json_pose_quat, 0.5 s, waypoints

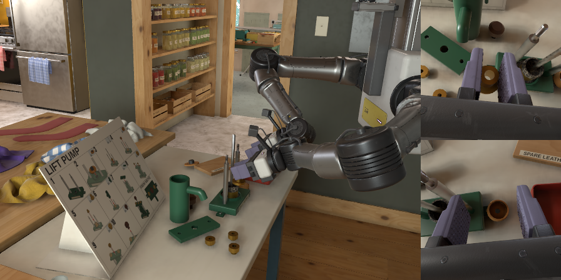R 445 -34 135, 81 -28 -52, -32 -95 0, 57. L 498 180 157, 84 -29 -45, -33 -94 0, 21. Base. Camera 534 1226 617, 4 -94 -33, -100 -5 3
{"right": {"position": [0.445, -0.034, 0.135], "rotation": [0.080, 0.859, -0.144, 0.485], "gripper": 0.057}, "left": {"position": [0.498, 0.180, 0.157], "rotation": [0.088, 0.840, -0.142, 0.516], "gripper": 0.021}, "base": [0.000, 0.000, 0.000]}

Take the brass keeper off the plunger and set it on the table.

{"right": {"position": [0.464, 0.068, 0.094], "rotation": [0.085, 0.842, -0.139, 0.515]}, "left": {"position": [0.500, 0.204, 0.048], "gripper": 0.000}}
